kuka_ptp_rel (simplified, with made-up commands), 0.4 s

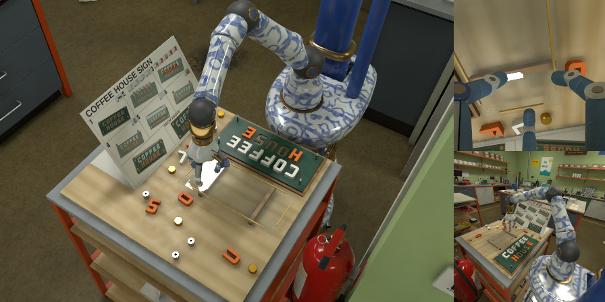R joints -134 -43 -125 88 -37 66 58, 567 -87 75, 4 2 -100, 74 -67 2, 65, tips 0 -41 146, 36 20 147, -35 20 147. Torso joints 484. Base. Camera 1220 398 1209, -53 -33 -79, -54 84 1

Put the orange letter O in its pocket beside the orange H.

PTP_REL {A1 -4.47, A2 -8.33, A3 1.03, A4 -12.07, A5 -7.83, A6 -2.96, A7 13.51}
GRIP(64.9)
SET_torso({t1 -1.3})
